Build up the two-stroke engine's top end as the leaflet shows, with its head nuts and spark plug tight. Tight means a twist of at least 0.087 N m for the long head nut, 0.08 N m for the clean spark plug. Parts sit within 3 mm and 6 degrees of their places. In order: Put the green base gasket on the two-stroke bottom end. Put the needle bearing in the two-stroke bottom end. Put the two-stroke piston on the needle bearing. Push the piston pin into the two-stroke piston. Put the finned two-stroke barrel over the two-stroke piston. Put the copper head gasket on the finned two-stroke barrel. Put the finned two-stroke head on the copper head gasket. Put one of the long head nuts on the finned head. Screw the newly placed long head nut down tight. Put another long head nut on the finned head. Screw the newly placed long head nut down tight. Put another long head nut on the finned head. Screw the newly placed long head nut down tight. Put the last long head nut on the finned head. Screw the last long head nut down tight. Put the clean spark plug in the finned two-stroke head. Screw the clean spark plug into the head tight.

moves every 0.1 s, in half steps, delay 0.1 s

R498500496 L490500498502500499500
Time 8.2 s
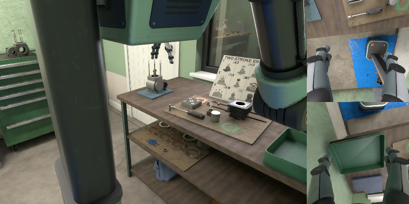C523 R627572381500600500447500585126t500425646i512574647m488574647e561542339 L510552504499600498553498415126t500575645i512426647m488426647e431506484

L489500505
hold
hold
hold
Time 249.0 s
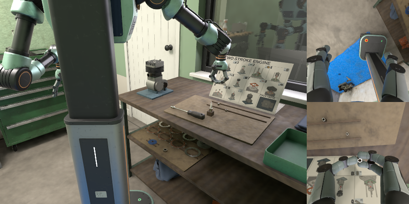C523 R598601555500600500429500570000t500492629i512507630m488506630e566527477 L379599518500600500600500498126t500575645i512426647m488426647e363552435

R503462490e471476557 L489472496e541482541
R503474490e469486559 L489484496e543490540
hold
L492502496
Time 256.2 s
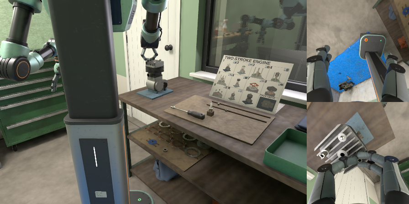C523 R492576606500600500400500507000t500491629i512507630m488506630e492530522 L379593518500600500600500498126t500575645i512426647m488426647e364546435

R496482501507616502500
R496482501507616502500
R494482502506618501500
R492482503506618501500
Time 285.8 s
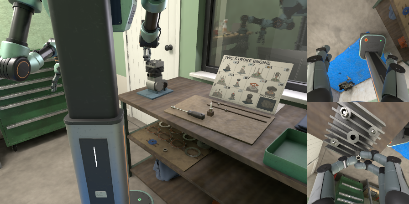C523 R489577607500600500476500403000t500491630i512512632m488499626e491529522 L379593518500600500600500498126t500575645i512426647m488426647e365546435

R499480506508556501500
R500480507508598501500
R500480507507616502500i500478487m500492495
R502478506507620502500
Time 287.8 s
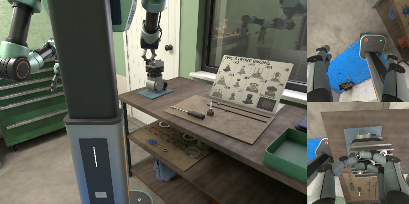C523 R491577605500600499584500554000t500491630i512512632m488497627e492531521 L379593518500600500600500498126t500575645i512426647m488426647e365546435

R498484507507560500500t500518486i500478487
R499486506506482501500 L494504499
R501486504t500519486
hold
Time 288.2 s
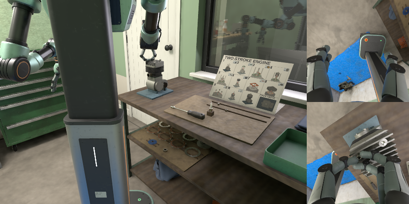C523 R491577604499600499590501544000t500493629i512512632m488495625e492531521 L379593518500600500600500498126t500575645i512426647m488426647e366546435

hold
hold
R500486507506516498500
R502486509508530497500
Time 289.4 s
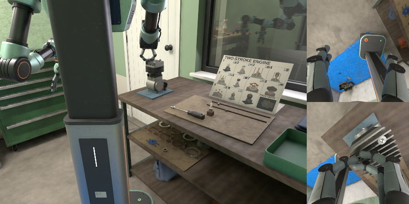C523 R490577605500600500599500517000t500492630i512511632m488495623e492531521 L379593518500600500600500498126t500575645i512426647m488426647e366546435

R505486506
hold
R505488506506504498500
R504488505506518498500
R502488506506530498500t500520483
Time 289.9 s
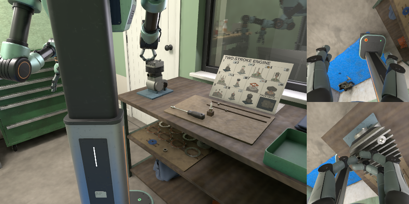C523 R490577605500600499599501514000t500491631i512511633m488495623e492531521 L379593518500600500600500498126t500575645i512426647m488426647e366546435

R502488506506526498500m500496500
R504488505
Rm500496501
hold
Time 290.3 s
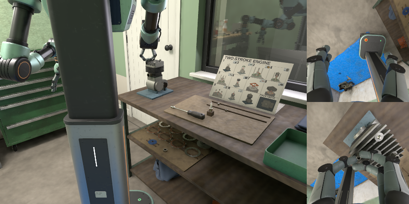C523 R490577605500600500600500501000t500492631i512510632m488494621e492531521 L379593518500600500600500498126t500575645i512426647m488426647e366546435

R500486503506500501500
hold
hold
R500486503506500498500m500497503
R498486501506500501500
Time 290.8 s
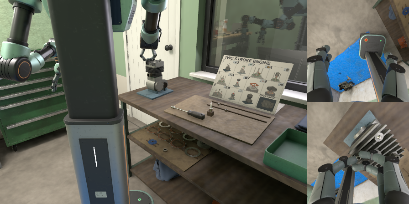C523 R490577605499600499600501501000t500491631i512510632m488495620e492531521 L379593518500600500600500498126t500575645i512426647m488426647e365546435

R498486501506500501500
hold
hold
hold
Rt500518485i500482489m500500505
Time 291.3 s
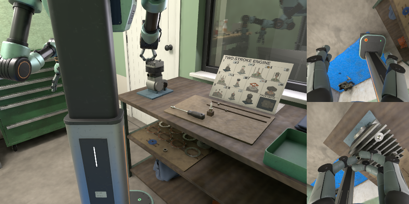C523 R490577605499600499600501502000t500491631i512510633m488494620e492531521 L379593518500600500600500498126t500575645i512426647m488426647e365546435

Rt500508492i500492494m500509508
Rt500496497i500502497m500518510
Rt500493498i500505498m500520511
Rm500521512
L491502494
hold
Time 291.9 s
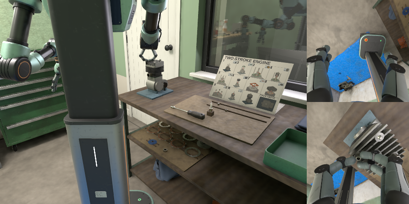C523 R490577605499600499600501502011t500485629i512514630m488512630e492531521 L379593518500600500600500498126t500575645i512426647m488426647e365546435

R495482504t500499500
hold
Rm500501500
hold
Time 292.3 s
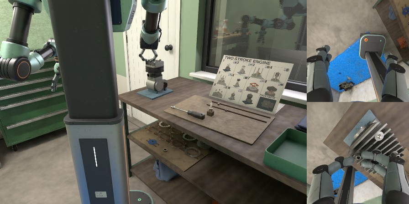C523 R490577605499600499600501501015t500484629i512515630m488515630e492531521 L379593518500600500600500498126t500575645i512426647m488426647e365546435

hold
R508464501508496497500t500499500
R527444499506486495500
R564450494505464496500
R597466489504444499500
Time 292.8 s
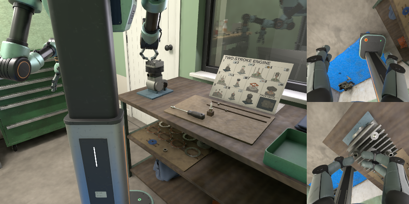C523 R494572604501600500600499509016t500483629i512515630m488515630e495531521 L379593518500600500600500498126t500575645i512426647m488426647e365546435

R618480483503432500500
R621488481504430499500
R615502473504430499500
R609516465504430499500
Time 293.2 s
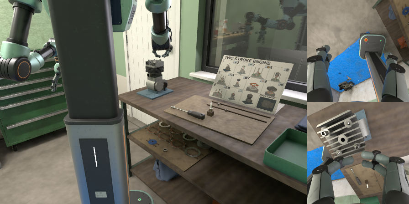C523 R519571600501600500584500555016t500483629i512515630m488516630e514534517 L380593518500600500600500498126t500575645i512426647m488426647e365546435

R603528460504432499500
R601536454502434499500
R603542450502432499500
R601544448503432498500
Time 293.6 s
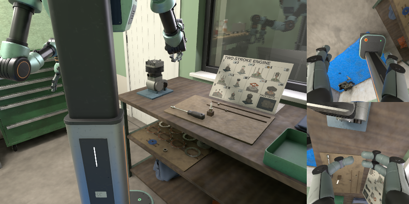C523 R542579591500600499547501588016t500483629i512515630m488516630e531535507 L379593518500600500600500498126t500575645i512426647m488426647e365546435

R595544443504434499500
R594546436502434499500
R594548429502432499500
R587546426502434499500
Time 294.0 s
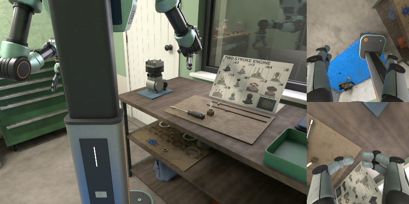C523 R563590579501600499499501600016t500483629i512515630m488516630e546534494 L379593518500600500600500498126t500575645i512426647m488426647e365546435

R586546422502434499500
R584548416502436499500
R581550411502438499500
R577550406500440497500
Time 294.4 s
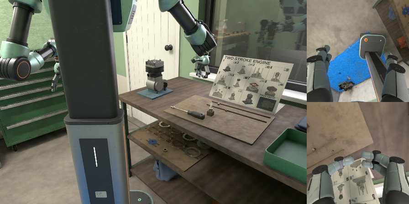C523 R580600564500600500453500588016t500483629i512515630m488516630e557530481 L379593518500600500600500498126t500575645i512426647m488426647e365546435

R568544411500446497500
R558538418502454499500
R546532432502462499500
R539524443500470497500
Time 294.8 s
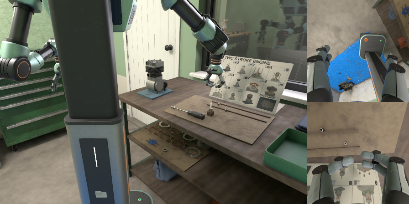C523 R594610547500600500423500564016t500483629i512515630m488516630e563526471 L379593518500600500600500498126t500575645i512426647m488426647e364546435

R527514459500480497500
R518506471500488497500
R508502481
hold
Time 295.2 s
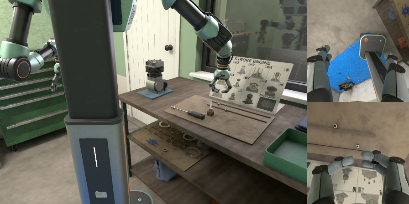C523 R599614541501600500415501552016t500483629i512515630m488516630e564525469 L379593518500600500600500498126t500575645i512426647m488426647e365546435

hold
hold
R502494493502500499500
R502496493 L489506496
R503506490e479528551 L490516497e538536544
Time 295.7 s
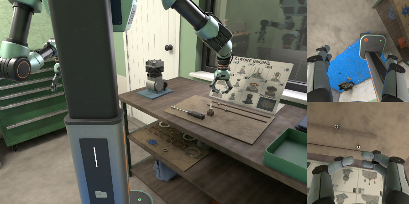C523 R598614541500600500415501552016t500483629i512515630m488516630e563525469 L379593518500600500600500498126t500575645i512426647m488426647e365546435

R503522490e479544551 L492530496e538552544
R503534490e479556551 L492542496e538566544
R502536493e479560551 L492546496e537568542
R501530492e480554550 L490540497e535564543
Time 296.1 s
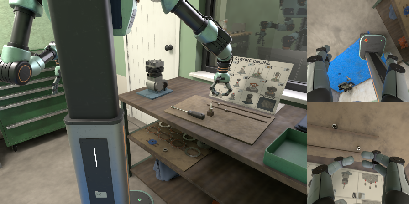C523 R599619541500600500415500552016t500483629i512515630m488516630e563530469 L379598518501600500600499498126t500575645i512426647m488426647e365551435

R501516492e480540550 L490524497e535548543
hold
hold
hold
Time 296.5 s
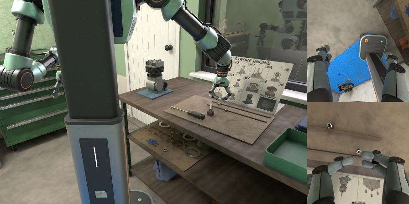C523 R598624541500600499415500552016t500483629i512515630m488516630e564535469 L379603518500600500600500498126t500575645i512426647m488426647e365556435

hold
hold
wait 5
R500514490t500502500i500499500m500499500
R499532488503502498500
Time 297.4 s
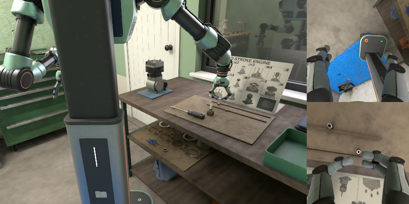C523 R599624541500600500415501552016t500483629i512515630m488516630e563536470 L379603518500600500600500498126t500575645i512426647m488426647e365556435

R499536488t500501500
R501526492t500501500i500499500m500499500
R500516493
R500510493
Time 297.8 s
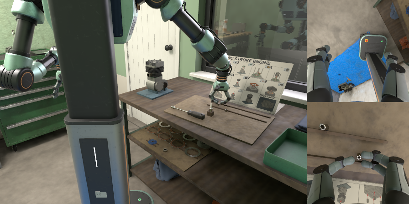C523 R598632540500600500415500552013t500484629i512514630m488514630e560540472 L379603518500600500600500498126t500575645i512426647m488426647e365556435

hold
hold
R503494490
Rt500504500i500495500m500495500
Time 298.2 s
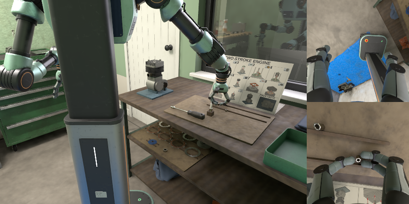C523 R598633541500600500415500552012t500485629i512514630m488514630e559540473 L379603518500600500600500498126t500575645i512426647m488426647e365556435

hold
Rt500504500m500495500
Rt500504500i500495500m500495500
Ri500495500m500495500
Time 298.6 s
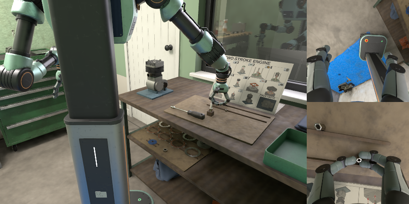C523 R598633540500600500415500552004t500489629i512509630m488509630e559540473 L379603518500600500600500498126t500575645i512426647m488426647e365556435

Rt500504500i500495500m500495500
Rt500500499i500500499m500500499
hold
hold
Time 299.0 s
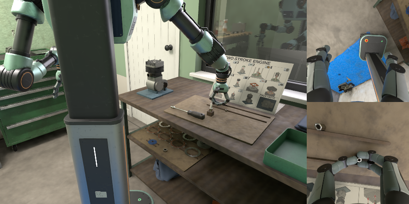C523 R598633540500600500415500552000t500490629i512507631m488507631e559540473 L379603518500600500600500498126t500575645i512426647m488426647e365556435

Rt500502499i500498499m500498499
Rm500498500
Ri500498500
hold
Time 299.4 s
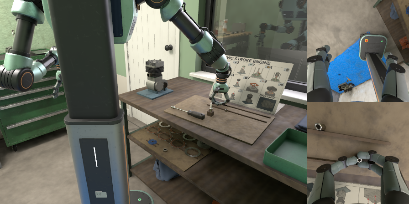C523 R598633540500600500415500552000t500491629i512507630m488507630e559540473 L379603518500600500600500498126t500575645i512426647m488426647e365556435

R501488492
R501478492
R499466498502498499500i500498499
R493454510502494499500
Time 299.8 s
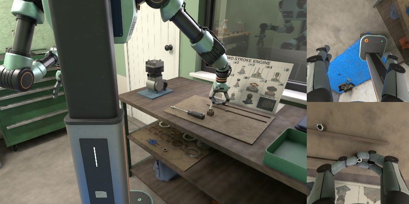C523 R598631541500600500415500552000t500491629i512507630m488506630e561539471 L379603518500600500600500498126t500575645i512426647m488426647e365556435

R482444529500484497500
R467440555500470497500
R456438574502462499500
R452438579502460499500
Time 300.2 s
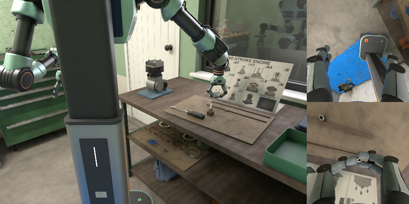C523 R592620550500600500407500537000t500491629i512507630m488506630e560538475 L379603518500600500600500498126t500575645i512426647m488426647e365556435

R449438579502458499500
R446440574502458499500
R440438573502460499500
R433436574502460499500
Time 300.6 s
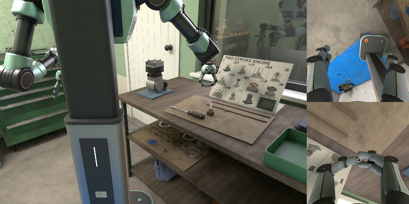C523 R581608568500600501400500506000t500491629i512507630m488506630e554541488 L379603518500600500600500498126t500575645i512426647m488426647e365556435

R429436572502460499500
R424432575503458498500
R423432571503458498500
R418432567506458498500
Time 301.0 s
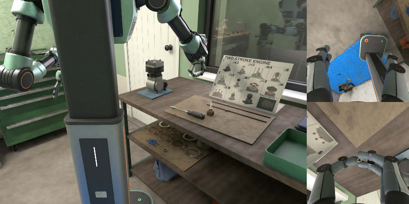C523 R566596583500600500403500477000t500491629i512507630m488506630e543542502 L379603518500600500600500498126t500575645i512426647m488426647e365556435

R414430565506458498500
R412430562506458498500
R409428559506458498500
R408428555506460498500
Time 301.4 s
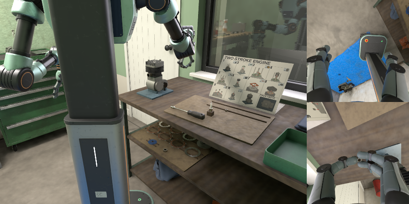C523 R549584596500600500414500448000t500491629i512507630m488506630e531540515 L379603518500600500600500498126t500575645i512426647m488426647e365556435

R407424556508460497500
R405422557509460498500
R403428554510460497500
R399438549510462497500
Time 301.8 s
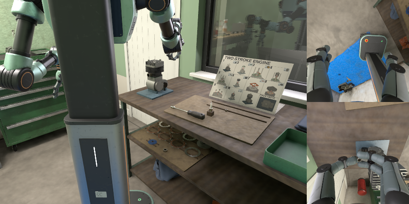C523 R530573607500600500433500426000t500491629i512507630m488506630e516534526 L379603518500600500600500498126t500575645i512426647m488426647e365556435

R393450544512464499500
R395460540512468499500
R403468534512472499500
R420472530514478499500
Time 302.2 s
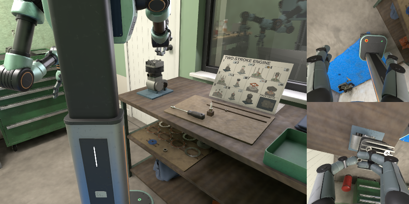C523 R508569615500600500454500411000t500491629i512507630m488506630e502528532 L379603518500600500600500498126t500575645i512426647m488426647e365556435

R444476525514486499500
R471480517514492499500
R490476513
R497468512
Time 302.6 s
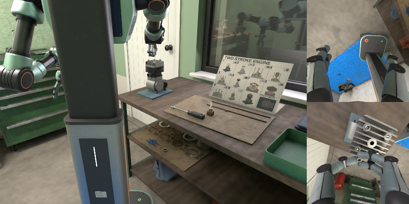C523 R498571617501600499462500408000t500491629i512507630m488506630e497526533 L379603518500600500600500498126t500575645i512426647m488426647e365556435

hold
hold
hold
hold
hold
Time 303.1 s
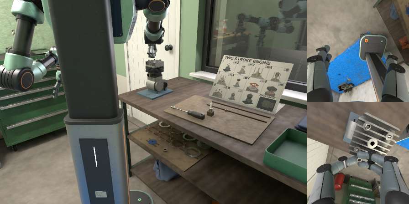C523 R498573617501600499462499407000t500491629i512507630m488506630e497526533 L379603518500600500600500498126t500575645i512426647m488426647e365556435

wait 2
R498454514
R498450517
hold
R499452516518500501500
R498454514
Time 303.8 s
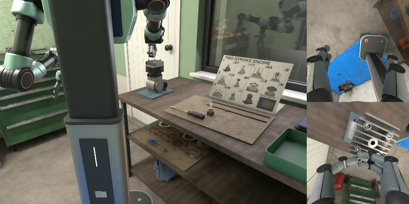C523 R498572618500600499462499407000t500491629i512507630m488506630e497526533 L379603518500600500600500498126t500575645i512426647m488426647e365556435

R498454514517500499500
hold
hold
hold
hold
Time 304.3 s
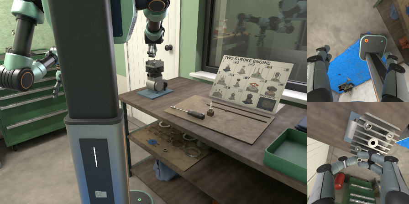C523 R498572618500600500462500407000t500491629i512507630m488506630e497526533 L379603518500600500600500498126t500575645i512426647m488426647e365556435

hold
R509460508
R519466505
R516468508
R506464511
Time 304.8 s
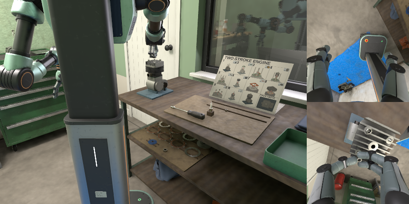C523 R501573617500600500462500407000t500491629i512507630m488506630e499528532 L379603518500600500600500498126t500575645i512426647m488426647e365556435

R500464513
R497464512
R496464515
R498464514
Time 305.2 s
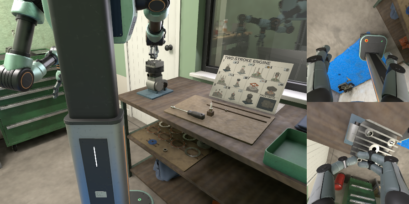C523 R501575617500600500462500407000t500491629i512507630m488506631e499528532 L379603518500600500600500498126t500575645i512426647m488426647e365556435

R498462514
R498462514517508499500
R498458514517548502500
R500458513515590504500
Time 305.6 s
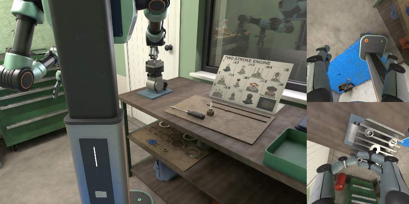C523 R501576617500600500449500414000t500491629i512506630m488506630e499528532 L379603518500600500600500498126t500575645i512426647m488426647e365556435

R500458513515610504500
R498458511515616504500
R498458511515618504500
R496458511515618504500
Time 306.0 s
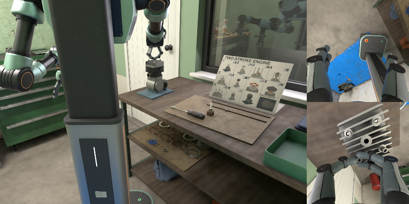C523 R501576616500600500402500479000t500491629i512506630m488506630e500529532 L379603518500600500600500498126t500575645i512426647m488426647e365556435

R496458511515616504500
R496460511515618504500
R496460511515616504500
R494460512515618504500
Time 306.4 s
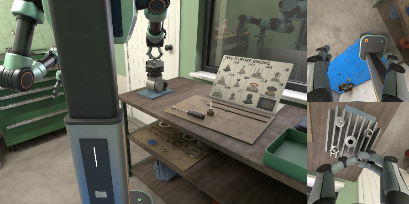C523 R501576616500600500420500560000t500490629i512506630m488506630e499530531 L379603518500600500600500498126t500575645i512426647m488426647e365556435

R494460512514616505500
R494460512514618505500
R495460514514618502500
R495460514514616502500
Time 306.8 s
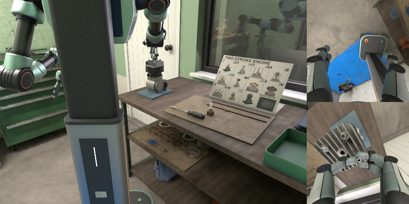C523 R501576615500600500492500600000t500490629i512506630m488506630e499530531 L379603518500600500600500498126t500575645i512426647m488426647e365556435

R495460514515618504500
R496460515515616504500
R495460516515618504500
R495460516515616504500
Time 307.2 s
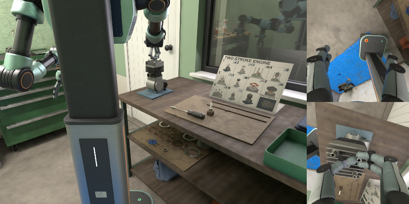C523 R500576615500600500570500571000t500490629i512506630m488506630e499530531 L379603518500600500600500498126t500575645i512426647m488426647e365556435

R498460517515616504500
R498458517514616505500
R498458517514616505500
R499458518515618504500
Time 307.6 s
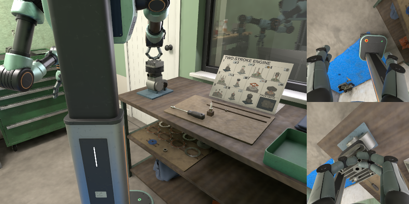C523 R500576616500600500600500495000t500490629i512506630m488506631e499529531 L379603518500600500600500498126t500575645i512426647m488426647e365557435

R500458517515618504500
R500456517515616504500
R500456517515616504500
R500456517515612504500
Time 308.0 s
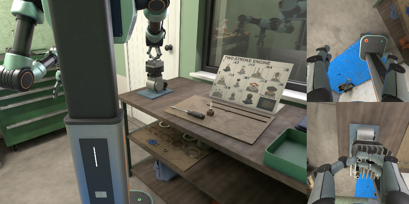C523 R500576617500600501561501421000t500491629i512506630m488507631e499529532 L379603518500600500600500498126t500575645i512426647m488426647e365557435

R499456516514574502500t500499500i500502500m500501499
R498456514516538501500t500496501i500506501m500505500
R498456514t500494501i500508501m500507500
Ri500508500m500507500
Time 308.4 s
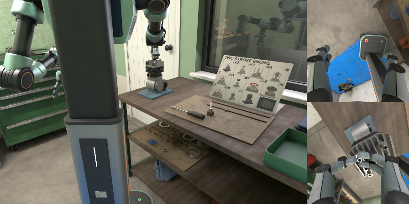C523 R500576617500600500530500404004t500488629i512509630m488509630e499528532 L379603518500600500600500498126t500575645i512426647m488426647e365556435

Rt500497500i500505500
Ri500502500m500502500
hold
R498456514
R500458513
R498460511
